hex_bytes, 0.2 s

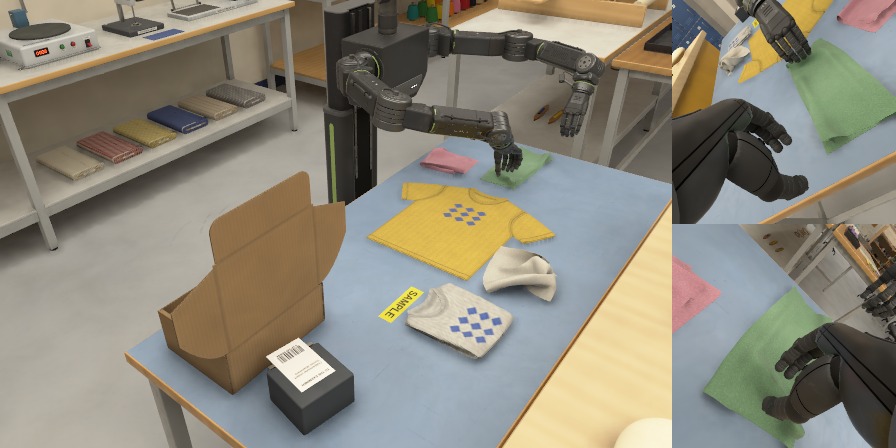R 464 848 1569, 0 100 0, 64 0 76, 28, tips 12 19 105, 17 59 106, 3 60 106, -11 60 102, -23 62 92. L 693 790 1707, 0 100 0, 56 0 83, 35, tips 13 -15 105, 18 -63 106, 3 -63 105, -11 -64 102, -23 -65 92. Base. Camera 882, -2 55 84, 100 4 0

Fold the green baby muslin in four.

7EA803857800800800A5A8008008008008008008008008008008008008008008007CC9638087FC80078B8E4800800800800800800800800800800800800800800800800800800
